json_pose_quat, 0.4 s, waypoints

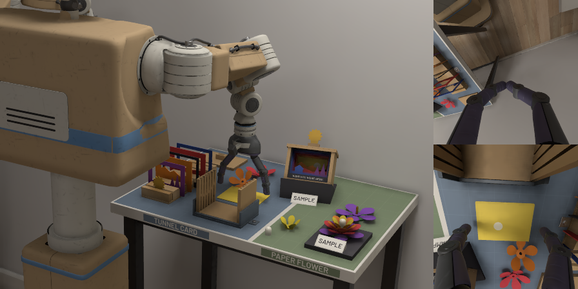R 478 -201 38, 0 0 -100, 4 100 0, 125, tips 0 -71 146, 0 70 147. L 503 288 204, 18 -10 -98, 37 93 -2, 0, tips 0 8 145, 0 -5 146. Base. Camera -1182 -966 807, 84 43 -34, 46 -89 3
{"right": {"position": [0.478, -0.201, 0.038], "rotation": [0.000, 0.019, 1.000, -0.001], "gripper": 0.125, "thumb": [0.000, -0.071, 0.146], "index": [0.000, 0.070, 0.147]}, "left": {"position": [0.503, 0.288, 0.204], "rotation": [0.100, 0.187, 0.977, -0.031], "gripper": 0.000, "thumb": [0.000, 0.008, 0.145], "index": [0.000, -0.005, 0.146]}, "base": [0.000, 0.000, 0.000]}

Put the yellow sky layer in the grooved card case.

{"right": {"position": [0.476, -0.203, 0.013]}, "left": {"gripper": 0.001, "thumb": [0.000, 0.006, 0.144], "index": [0.000, -0.002, 0.145]}}
